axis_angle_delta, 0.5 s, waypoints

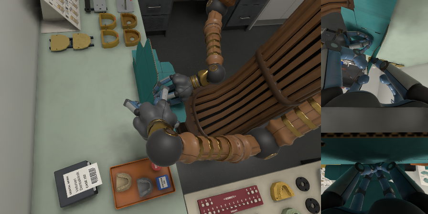R 599 41 864, 86 2 -50, 35 70 62, 0, tips 0 0 173, 11 4 179, -1 14 180, -13 1 180. L 650 151 1007, -8 -64 -76, 51 63 -58, 13, tips 0 -1 178, 35 0 132, 0 -34 132, -34 0 132. Base. Camera 744 397 1624, -19 -37 -91, -97 20 12

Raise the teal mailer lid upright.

right position: 0.2 0.0 -0.7; rotation: -0.76 -0.42 -0.50 0.8; thumb: 0.0 -0.5 0.3; index: -1.3 0.0 -0.8; middle: 0.1 -0.9 -0.4; ring: 1.4 -0.1 -0.8
left position: -8.6 0.0 -4.0; rotation: -0.57 0.69 -0.46 1.1; gripper: 1.2; thumb: 0.0 -0.1 -0.1; index: 0.0 0.0 0.0; middle: 0.0 0.0 0.0; ring: 0.0 0.0 0.0
base: 0.0 0.0 0.0
